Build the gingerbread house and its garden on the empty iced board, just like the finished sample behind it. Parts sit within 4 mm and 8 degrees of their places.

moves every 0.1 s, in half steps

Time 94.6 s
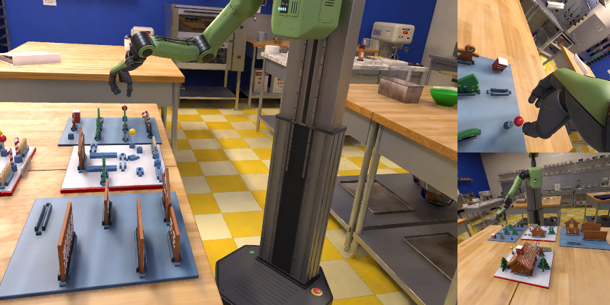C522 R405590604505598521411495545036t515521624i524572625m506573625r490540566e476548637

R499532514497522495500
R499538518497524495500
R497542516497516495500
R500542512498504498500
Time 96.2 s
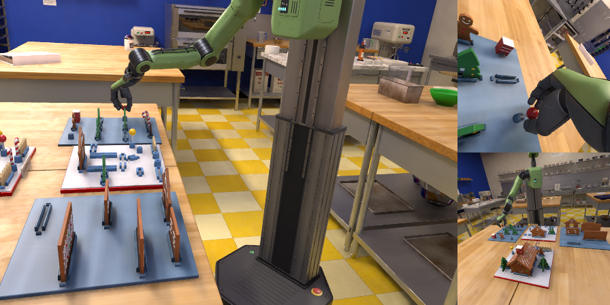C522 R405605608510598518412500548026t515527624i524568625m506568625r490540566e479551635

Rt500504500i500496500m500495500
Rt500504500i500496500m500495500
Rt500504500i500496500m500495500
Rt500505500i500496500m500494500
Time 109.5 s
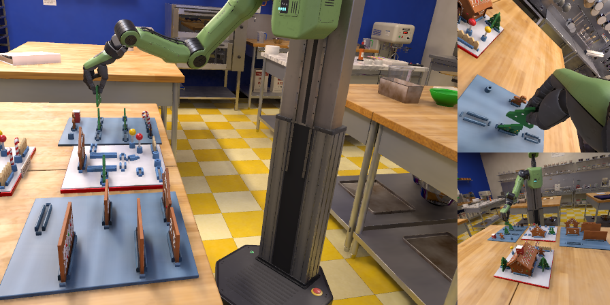C522 R391580573498599517400498498000t515538624i523552626m506554625r490542557e470550614

R485492566503524505500
R490498549501516504500
R495500526502508502500
R498498508
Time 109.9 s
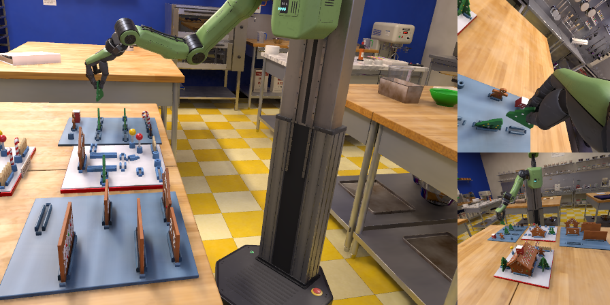C522 R389579583497598518401495511000t515538624i523552626m506554625r490543556e469547621

hold
hold
hold
B500500509
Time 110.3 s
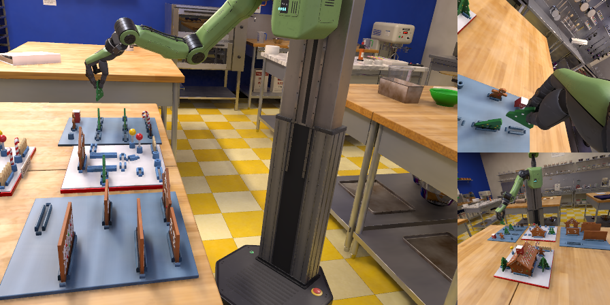C522 R389579583497598519401495511000t515538624i523552626m506554625r490543556e469547621

B500500525
R501500496 B500500543
B500500556
R501500494 B500500564
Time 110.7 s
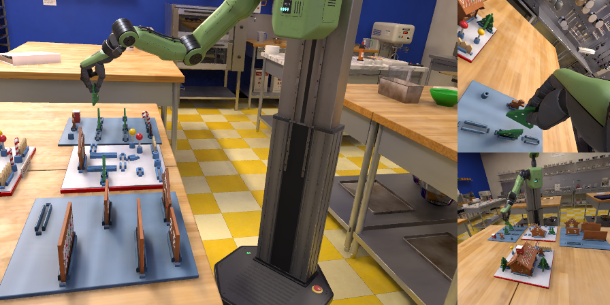C522 R390579563495598518400495500000t515538624i523552626m506554625r490543556e466547610

B500500568
B500500566
B500500558
B500500546
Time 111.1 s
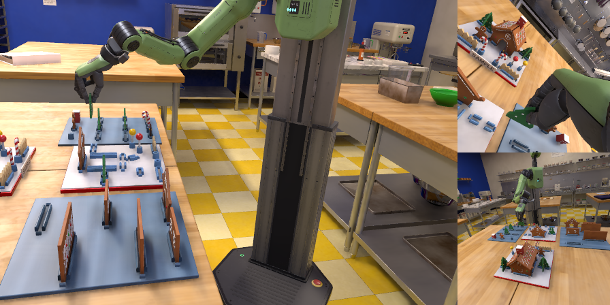C522 R399579529492598517402495481000t515538624i523552626m506554625r490543556e464547589

B500500531
R500500502 B500500514
R499500504
hold
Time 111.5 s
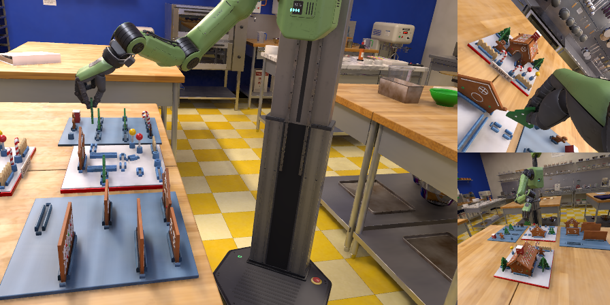C522 R403579520491598516403495475000t515538624i523552626m506554625r490543556e464547584

hold
hold
hold
R500518502498502500500
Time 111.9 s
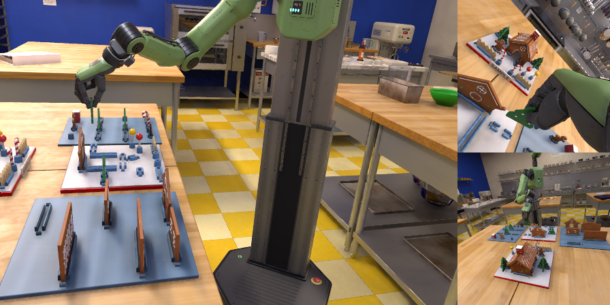C522 R403579520491598516403495475000t515538624i523552626m506554625r490543556e464547584

R496540507494504499500
R495564513492506498500
R493576515490508498500
R495576515491508496500
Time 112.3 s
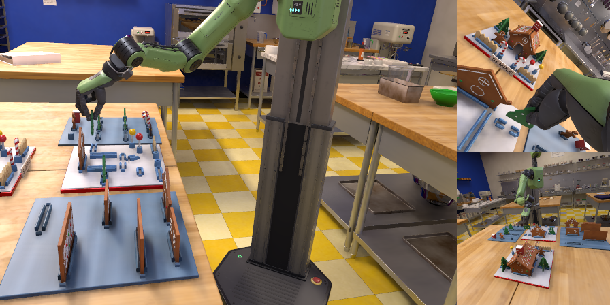C522 R401591522493599511402495480000t515538624i523552626m506554625r490543556e466550587

R496564511490506498500
R498544508
R499528504496500499500
R500520502
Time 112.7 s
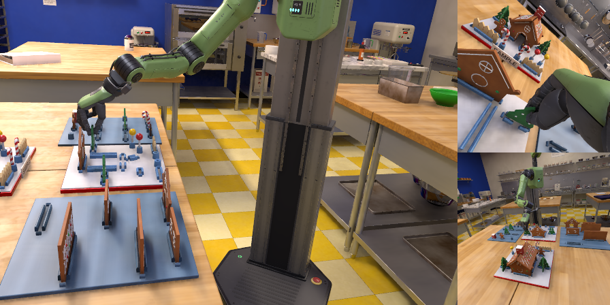C522 R401602524494600507402496482000t515538624i523552626m506554625r490543556e468551588

R500518500498500500500
R500510500
hold
hold
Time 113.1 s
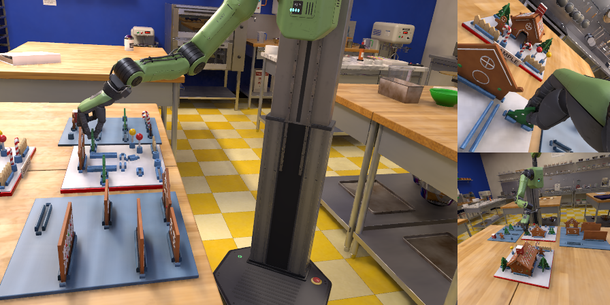C522 R401604524495600506402496482000t514538624i523552626m506554625r490543556e469552588

hold
hold
hold
Rt504520492
R500500498
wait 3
Rt502510497i499493498m500496499
Rt499500500i500499500m500499500
Rt500498500i500501500m500501500
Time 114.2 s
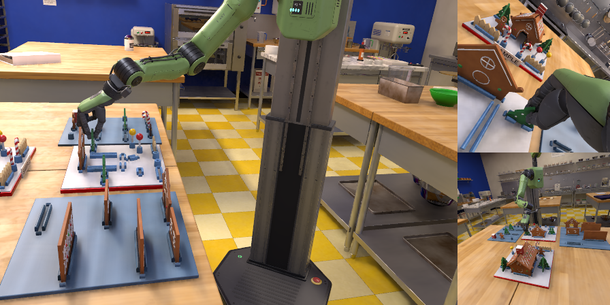C522 R401604524495600506402496482001t515537624i524553626m506554625r490543556e469552588

Rt500498500i499505501m500503500
Rt500497499i500505500m500504499
Rt500493500i499513501m500508500r500499502
Rt500493500i500511499m500508500r500499505
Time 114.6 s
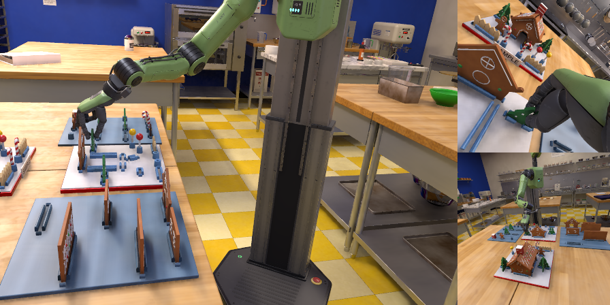C522 R401604524495600506402496482011t514533624i523559627m506559625r490542557e469552588

Ri500507499r500498506
Rt501498500m500503500r500498506
Rr500499505
R502490500
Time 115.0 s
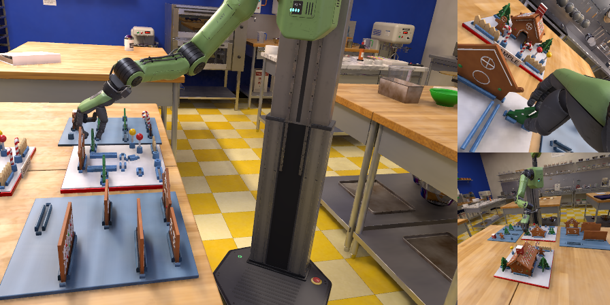C522 R401604524495600506402496482022t515528624i523566626m506565625r490540564e469552588

R502472500502502502500
R500458500504502503500
R500454500504502503500
R500464500
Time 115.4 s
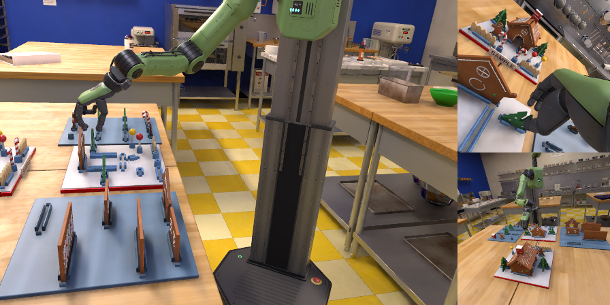C522 R401597524493599508402494483022t515528624i523566626m506565625r490540566e467551589

R500482498500500502500
hold
hold
hold
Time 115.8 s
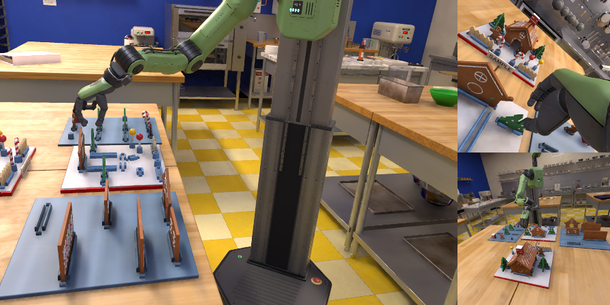C522 R401594524492599507402493483022t515528624i523566626m506565625r490540566e467550589

R500492500e500490500
R500478500e500478500
R502470500e500472500
R502478500e500478500
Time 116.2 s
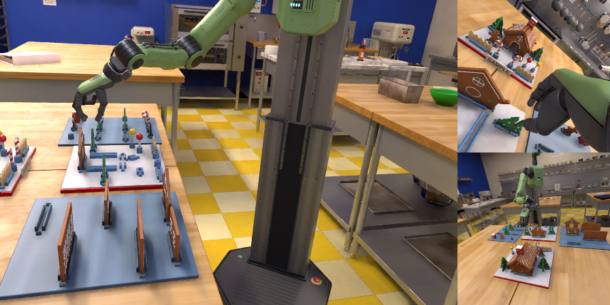C522 R401590524492599507402493483022t515528624i523566626m506565625r490540566e467546589

hold
R500500500
hold
hold
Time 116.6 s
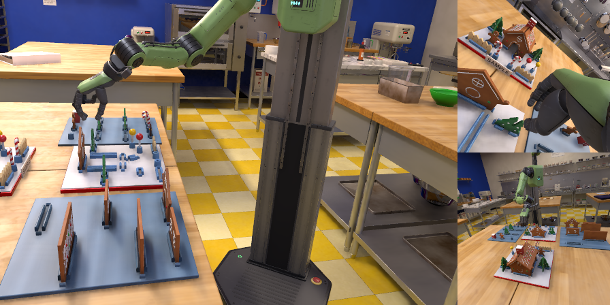C522 R401590524492599507402494483022t515528624i523566626m506565625r490540566e467545589

hold
R491500513504500501500
R482504527508500502500
R468508547513500505500
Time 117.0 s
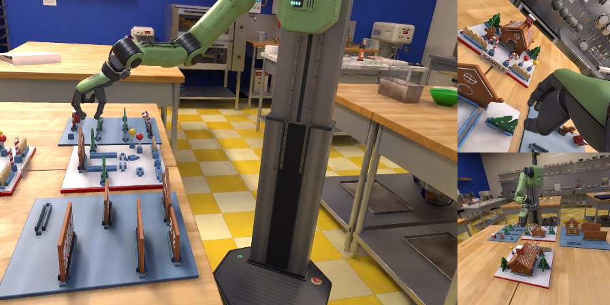C522 R398590528491599511402493483022t515528624i523566626m506565625r490540566e466545590

R457508563519498506500
R451510572521498506500
R449510576521498506500
R448512579522500504500
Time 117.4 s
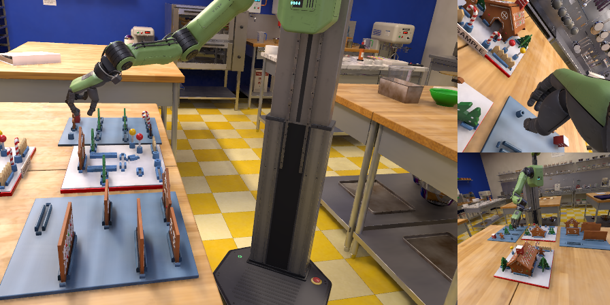C522 R387592544487596527402492481022t515528624i523566626m506565625r490540566e462541595

R448512579522500502500
R446510579522498502500
R446510579520498502500
R449510576518498501500
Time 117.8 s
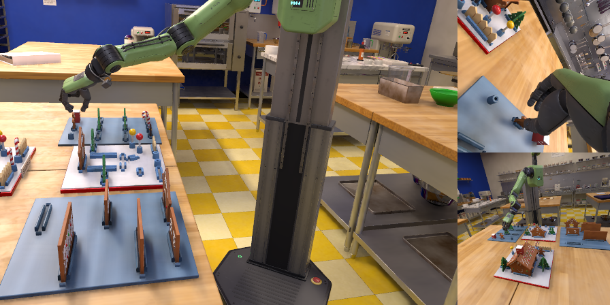C522 R376595561486590541402494479022t515528624i523566626m506565625r490540566e459537598

R454508568516498499500
R465510552513498498500
R479510535
R490504518502500500500
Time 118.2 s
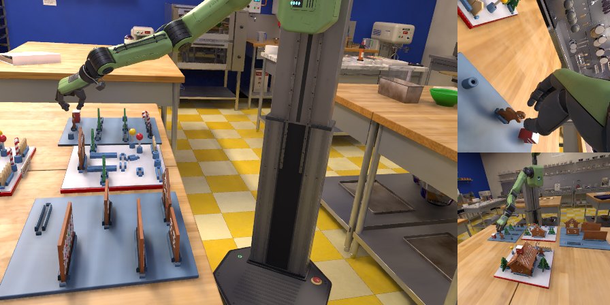C522 R369597572486587547403496478022t515528624i523566626m506565625r490540566e457534597

hold
R500498500
hold
hold
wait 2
